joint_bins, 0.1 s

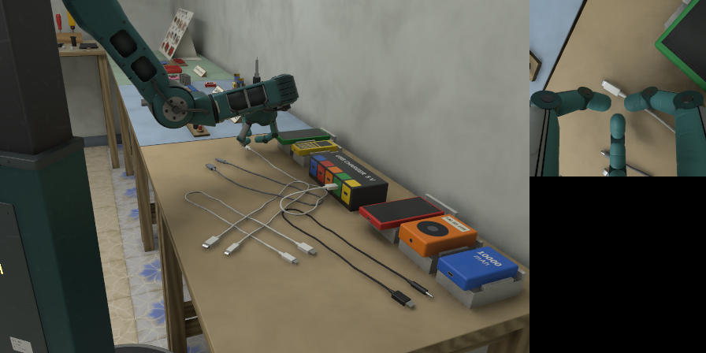R joints 51 25 74 67 -99 97, 476 -226 883, 31 31 -90, -63 -64 -44, 18, tips 0 -18 136, 15 9 136, -15 9 136. Torso joints 707. Base. Camera -637 -590 1296, 88 25 -41, 29 -96 2

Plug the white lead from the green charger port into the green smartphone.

127 127 124 127 131 124 31 128 128 128 128 128 128 128 128 128 128 128 128 128
